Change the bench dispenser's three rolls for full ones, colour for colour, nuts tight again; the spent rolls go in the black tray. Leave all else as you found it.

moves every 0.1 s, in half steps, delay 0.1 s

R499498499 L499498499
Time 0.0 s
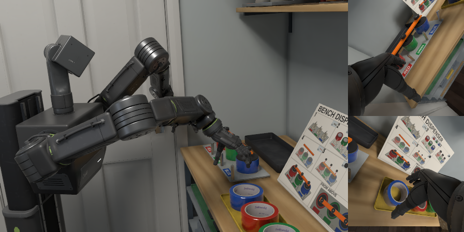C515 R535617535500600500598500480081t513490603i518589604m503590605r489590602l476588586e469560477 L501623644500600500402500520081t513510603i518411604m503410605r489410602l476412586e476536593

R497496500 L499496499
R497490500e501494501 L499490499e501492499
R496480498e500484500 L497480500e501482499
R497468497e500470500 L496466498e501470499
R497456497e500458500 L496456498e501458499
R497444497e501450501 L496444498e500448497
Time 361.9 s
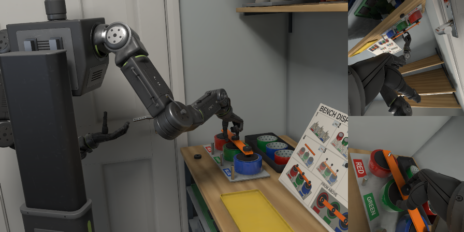C515 R547625619500600500573500569031t512512604i511574606m506536562r492534555l482533550e491581538 L435600622546413516413459525081t513510603i518411604m503410605r489410602l476412586e339594582

R510498491i501493500
R509498486i500493499
R508498485i500493499
R505498482i500492499
R501498480
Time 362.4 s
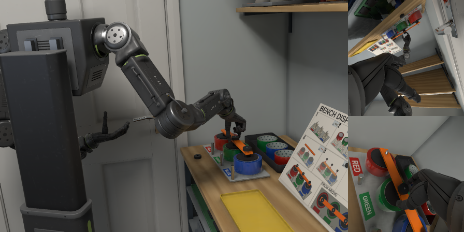C515 R549625617500600500573500569029t512512604i512570605m506536562r492534555l482533550e492580538 L435600623546413516413459525081t513510603i518411604m503410605r489410602l476412586e339594582

R497498481i500492500
R494498481i500491500
R491498481i501490500
R492498483i501489499
Ri502488499
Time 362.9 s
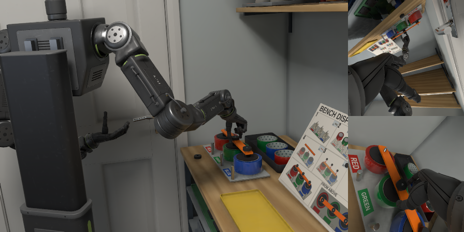C515 R550625614500600500573500569029t512512604i512571605m506536562r492534555l482533550e492579536 L435600623546413516413459525081t513510603i518411604m503410605r489410602l476412586e339594582

Ri502486499
Ri502486499
Ri502489499
hold
Ri502493499
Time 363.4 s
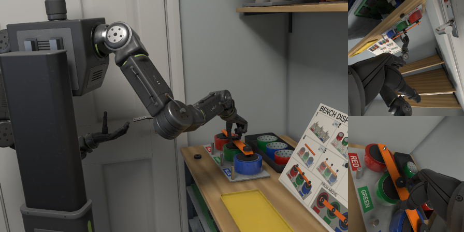C515 R550625613500600500573500568025t512512604i512564605m506536562r492534555l482533550e491579535 L435600622546413516413459525081t513510603i518411604m503410605r489410602l476412586e339594582

R500488497i502494499e510488493
R507474490i502495500
R510466496500490500500
R507464507500480500500i501499500
R502474520500468500500i499505500
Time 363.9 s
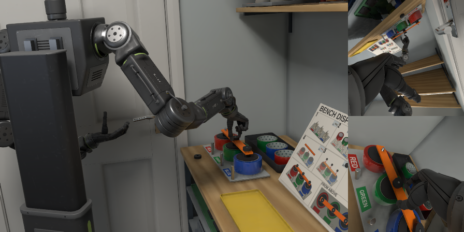C515 R551621612500600500572500570023t512512604i514559605m506536562r492534555l482533550e493577533 L434600622546412516412459525081t513510603i518411604m503410605r489410602l476412586e339594582

R500484527501460501500i499507500
R499492531501458501500
R497496530501460501500i499504500
R496498525500464500500
R495498518500470500500
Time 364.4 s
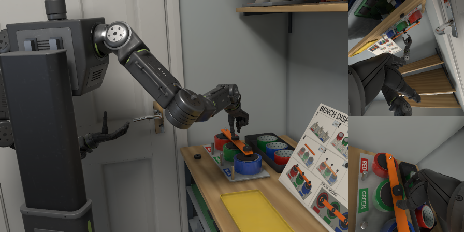C515 R551619617500600500552500585027t512512604i513566605m506536562r492534555l482533550e501571534 L435600622546413516413459525081t513510603i518411604m503410605r489410602l476412586e339594582

R495502513500480500500
R497506511500488500500
hold
hold
hold
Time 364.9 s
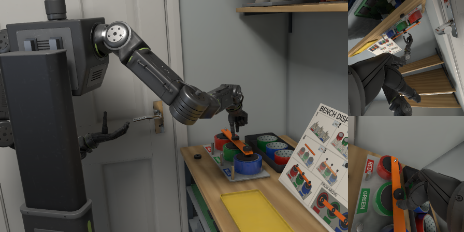C515 R551620620500600499542501591027t512512604i512567605m506536562r492534555l482533550e504569535 L435600622546413516413459525081t513510603i518411604m503410605r489410602l476412586e339594582

hold
R499510501501498499500t500502500i500499500
R499522501t501505500i501496500
R499528501t502515498i502486498m500500498r500500498l500500499
R497524500t501505500i501496500m500501500r500501500l501500500
R497516500t500497501i500503501r500500501
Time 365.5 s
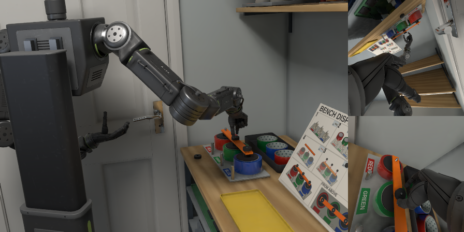C515 R551623620500600500542500591019t513517604i513562605m506536562r492534555l482533550e504569536 L435600622546413516413459525081t513510603i518411604m503410605r489410602l476412586e339594582

Rt499492501r500500501l500500501
Rt499493501i499505501
Rt500503500i500497500
Rt500511500i500490500
Rt500514500i500487500
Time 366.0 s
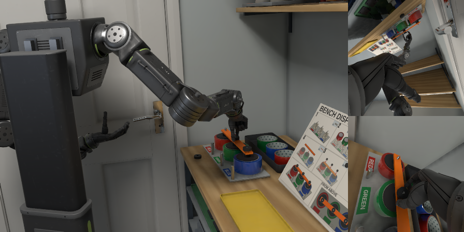C515 R551625620500600500541500591025t513514605i513565606m506537562r492534556l482533550e504570536 L435600622546413516413459525081t513510603i518411604m503410605r489410602l476412586e339594582

Rt500504499i500496499
Rt501513496i502488496m500500499r500500498l501500498
Rt502525490i504477490m500500497
R497498500t503532487i505470487r500500497
Rm500500497l501500498
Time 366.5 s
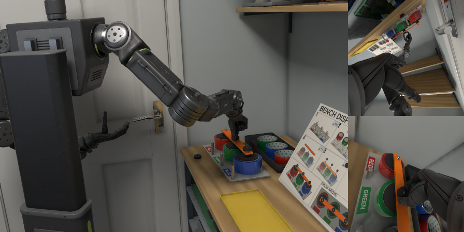C515 R551625620500600500541500591015t513520604i513558605m506537561r492534554l482533549e503570536 L435600622546413516413459525081t513510603i518411604m503410605r489410602l476412586e339594582

Rt503532487i505471487m500500497r500500498
Rr500500498l500500498
Rm500500497r500500498l500500498
hold
Rt502531487m500500498r500500498l500500498
Rm500500498r500500498
hold
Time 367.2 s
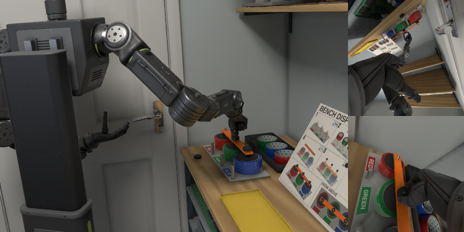C515 R551625620500600500542500591014t513521604i512557605m506537555r492533550l482533545e503570536 L435600622546413516413459525081t513510603i518411604m503410605r489410602l476412586e339594582

R497496500
Rm500501499r500501499l500501499
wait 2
R497496500500512500500
R497496500500524500500r500501499l500501499
R497496500500536500500
R497494500500540500500
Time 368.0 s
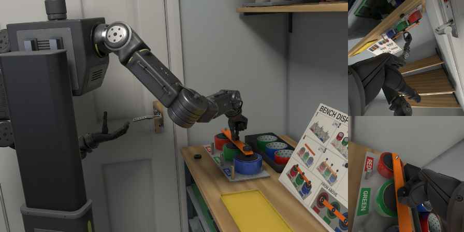C515 R551625620500600500547500588014t512521604i512557605m506538553r492535548l482534543e502571536 L435600622546413516413459525081t513510603i518411604m503410605r489410602l476412586e339594582

R499496501500542500500
R497496500500542500500t505531487r499501499
R499496501500542497500
R499496499500542497500
R499496499499542499500t509531487
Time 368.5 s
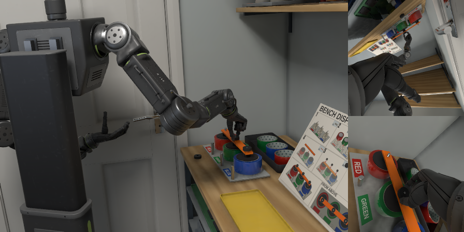C515 R550625620499600500569500572014t507522604i513557605m506538553r491536547l482535543e497578539 L435600622546413516413459525081t513510603i518411604m503410605r489410602l476412586e339594582

R499496499500540500500
R499496499500534500500t511531487
R499494499500526500500
R499494499499520499500
R499496499499516499500
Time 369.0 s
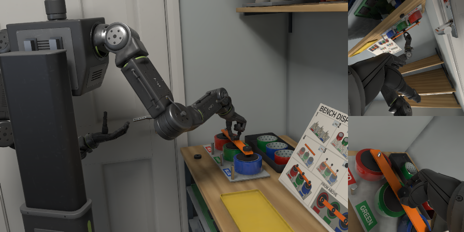C515 R551625621499600500584500555013t507522604i514557605m506538553r491536547l482535543e491583543 L435600622546413516413459525081t513510603i518411604m503410605r489410602l476412586e339594582

R497496500500514500500t512532487
R497496500500514500500
R497496500500514500500
R497496500500516500500
R497496500500516500500t513532486i504472488
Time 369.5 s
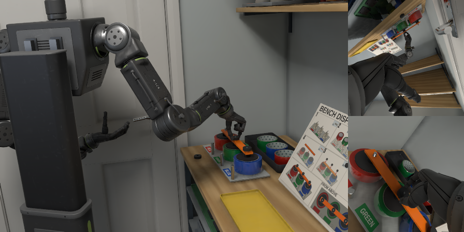C515 R551625620500600500588500547014t508521604i514557605m506538553r491536547l482535543e490585546 L435600622546413516413459525081t513510603i518411604m503410605r489410602l476412586e339594582

R496496498500516500500
R496496498499514499500
R497496500499514499500
R497496500500514500500
R497498500500500500500t514532486
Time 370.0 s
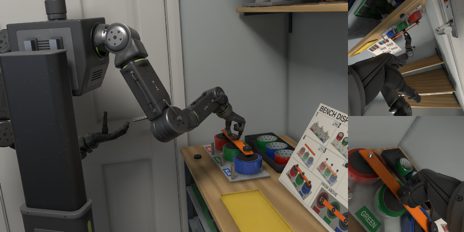C515 R551625620500600500592500539013t509522604i514557605m506538553r491536547l482535543e488586548 L435600622546413516413459525081t513510603i518411604m503410605r489410602l476412586e339594582

hold
hold
hold
hold
Rt513531487
R497496500t507516496i501486496
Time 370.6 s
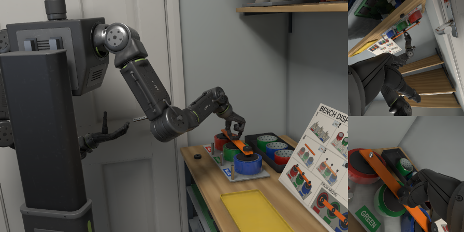C515 R551625620500600500592500540014t511521604i514557605m506538553r491536547l482535543e488586548 L435600622546413516413459525081t513510603i518411604m503410605r489410602l476412586e339594582

Rt499500500i500500501
R497494500t500499500i500501500
Rt500499500i500501500
R499494499t501498499i500501499
R499490499t501500500
R496466498t501492500i500506500m500499502r500500501l500500501
R490444501500498500500t501492500i499509500m500499505r500499503l500499503
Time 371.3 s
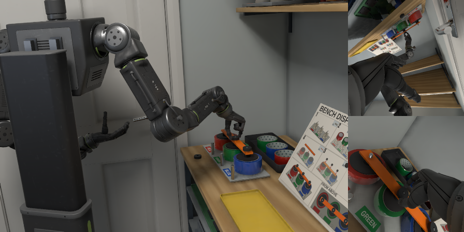C515 R551624620500600500592500540018t510518604i514560605m506538553r491536547l482535543e488586548 L435600622546413516413459525081t513510603i518411604m503410605r489410602l476412586e339594582

R470446509500486500500t502494500i499507500m500498506r500498506
R448464515500472500500i499502500m499499506r500500504l501498505
R428490523500460500500m499500504r500500502l500500503
R415506526500452500500m500500503r500500502
R410518529500448500500l500500501
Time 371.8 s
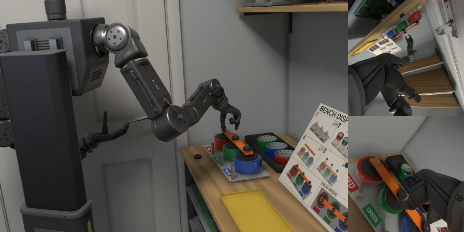C515 R545617622500600500587500549028t512511604i513567605m505536560r491535552l482533548e489585545 L435600622546413516413459525081t513510603i518411604m503410605r489410602l476412586e339594582

R405524530500444500500m500500501
R405526530501444501500r500500502l501500501
R407526529501444501500l501500501
R414528525501444501500
R421532524501446501500
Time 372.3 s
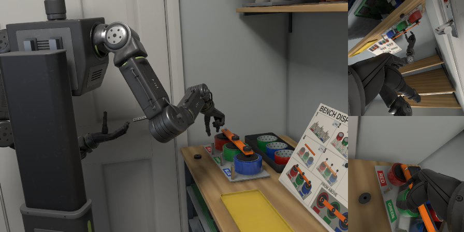C515 R528621628501600500565500576027t512511604i513566605m505536562r491534554l482533549e487584540 L435600622546413516413459525081t513510603i518411604m503410605r489410602l476412586e339594582

R425544522501454501500l500499501
R430558521501464501500
R448572515
R467578509
R484570504
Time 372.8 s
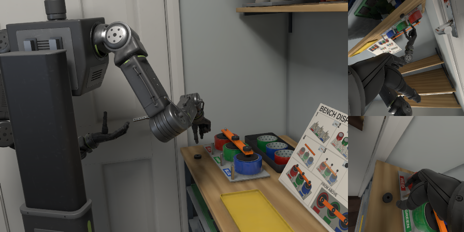C515 R515630632500600500541500591027t512511604i513566605m505536562r491534555l482532550e488583538 L435600622546413516413459525081t513510603i518411604m503410605r489410602l476412586e339594582

R493554501500498500500
R497532500
hold
hold
hold
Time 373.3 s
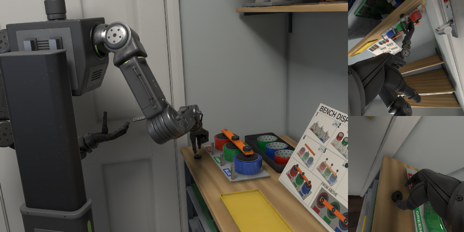C515 R513640633500600500539500592027t512511604i513566605m505536562r491534555l482532550e485585540 L435600622546413516413459525081t513510603i518411604m503410605r489410602l476412586e339594582

hold
hold
hold
R499500499
hold
R500500500
R500500500
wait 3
R497514497t500503500i500498500
R496530496t500508499i500493499m500500499r500500499l500501499
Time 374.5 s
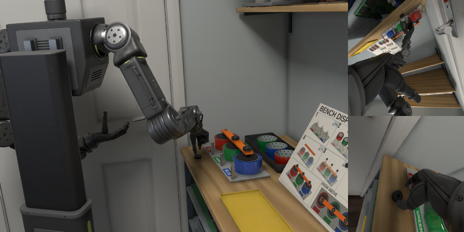C515 R513641633500600500539500592027t512511604i513566605m505536562r491534555l482532550e485585540 L435600622546413516413459525081t513510603i518411604m503410605r489410602l476412586e339594582

R496538496t500502500i500498500m500500501r500500501l500501500
R496534496t501507499i501493499m500500499r500500499l501500499
R497522497t500498501i499503501m500500501r500500501l501500500
Ri499502500
Rt500496501i499504501
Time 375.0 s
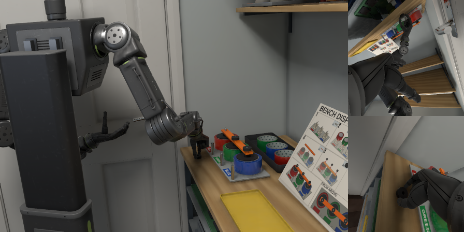C515 R513646632500600500539500592019t513518604i513561605m505536562r491534555l482533549e484586541 L435600622546413516413459525081t513510603i518411604m503410605r489410602l476412586e339594582

Rt500502500i500497500
Rt500506500i500491500
Ri500494500
Rt500505500i500494500
Rt501504499i501495499
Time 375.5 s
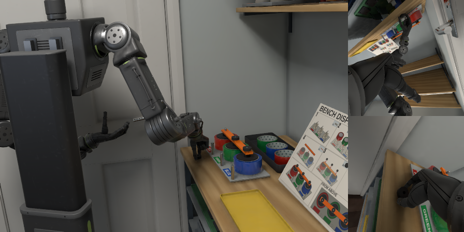C515 R513647632500600500539500592018t512518605i512560606m505536563r491534555l482533550e484586541 L435600622546413516413459525081t513510603i518411604m503410605r489410602l476412586e339594582

Rt501510498i502489497m500500498r500500498l500500499
Rt501515496i502484495m500500497l500500498
Rt501516496r500500498
Rt501517496i502485496m500500497r500500498l501500498
Rt501516496m500500497r500500498l501500498
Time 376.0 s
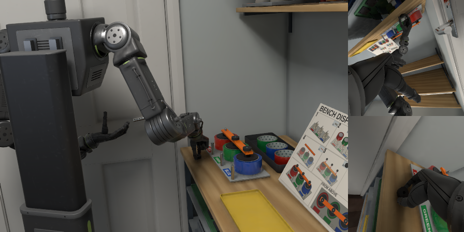C515 R513647632500600500539500592016t513519604i512558605m505536560r492534554l482533548e484586541 L435600622546413516413459525081t513510603i518411604m503410605r489410602l476412586e339594582

Rr500500498
Rm500500497r500500498l500500498
hold
Rm500500497r500500498l500500498
hold
R499494501m500501498r500501498l500501498
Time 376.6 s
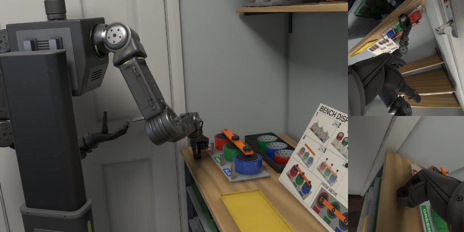C515 R513647632500600500539500592015t513519604i513558605m505537555r492534550l482533545e484586541 L435600622546413516413459525081t513510603i518411604m503410605r489410602l476412586e339594582

R499472501
R501444501
R508410506m500501499r500501499l500501499
R522386515
R547386530500506500500
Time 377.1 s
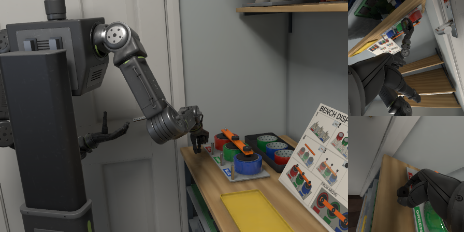C515 R514638633500600500539500592016t513520604i513558605m505538553r492535548l482534543e485585540 L435600622546412516412459525081t513510603i518411604m503410605r489410602l476412586e339594582

R575396546500510500500
R597416561500516500500
R612430568499516501500
R615442571500518500500
R610450567500516500500
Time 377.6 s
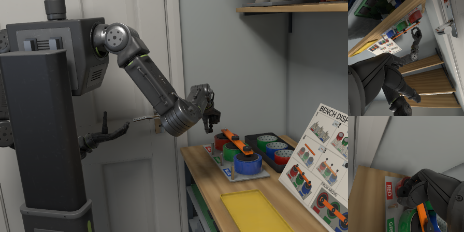C515 R529621642500600500546500589016t513520604i513558605m505538553r492535548l482535543e496582548 L435600622546413516413459525081t513510603i518411604m503410605r489410602l476412586e339594582

R591472555500514497500
R568494541500510497500
R541512524
R519520512501504499500
R507518505
